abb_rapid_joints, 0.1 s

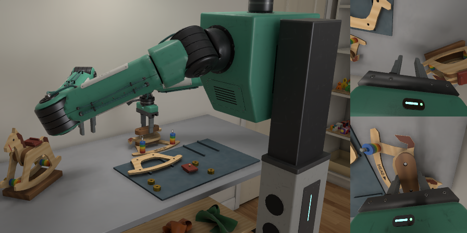R joints 63 10 -81 63 -115 81 -37, 667 -20 76, 0 0 -100, 100 -1 0, 46. L joints 47 53 -53 103 67 -95 40, 561 334 176, 0 -1 -100, 1 100 -1, 34. Torso joints 721. Base. Camera -684 951 673, 73 -61 -31, -64 -77 2
T_ROB_R: MoveAbsJ [63.5,9.9,-81.3,62.7,-115.4,81.3,-36.9], vmax, fine, tool0;
T_ROB_R: g_MoveTo 46.1;
T_ROB_L: MoveAbsJ [47.1,53.0,-53.3,102.7,66.6,-94.8,40.2], vmax, fine, tool0;
T_ROB_L: g_MoveTo 34.2;
Set_torso [720.5];
Set_base [0.0,0.0,0.0];

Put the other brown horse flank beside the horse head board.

T_ROB_R: MoveAbsJ [62.9,9.5,-81.6,61.5,-115.7,80.3,-37.4], vmax, fine, tool0;
T_ROB_R: g_MoveTo 37.3;
Set_base [0.1,0.2,0.0];
